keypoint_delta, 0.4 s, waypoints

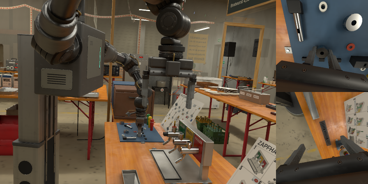R 86 117 623, 0 100 0, 100 0 8, 110. L 42 496 1477, 0 100 0, 3 0 100, 35. Base. Camera 1287, 1 15 99, 100 -7 0

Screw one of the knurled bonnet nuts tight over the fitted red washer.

R500500500 L501488499501499492501499507 B500500500
